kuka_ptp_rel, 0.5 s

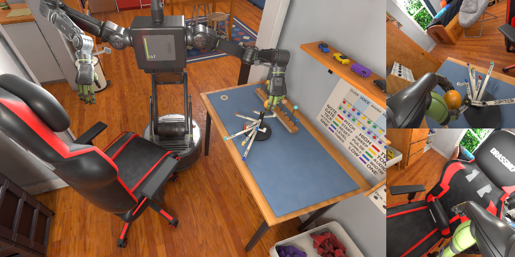R joints -1 120 8 136 83 -50 61, 380 -289 989, 0 0 -100, 100 0 0, 96, tips 15 -12 123, 21 106 124, 4 106 125, -13 107 122, -28 104 102. L joints -5 66 35 95 77 -83 -16, 402 547 916, 0 0 -100, -99 15 0, 43, tips 15 -17 124, 24 -75 125, 6 -76 125, -10 -43 56, -22 -42 51. Torso joints 338. Base. Camera 1181 142 1604, -67 2 -74, 4 100 -1

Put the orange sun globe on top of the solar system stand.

L: PTP_REL {A1 -0.21, A2 -0.34, A3 0.11, A4 0.19, A5 -0.22, A6 0.07, A7 -0.06}
L: GRIP(28.0)
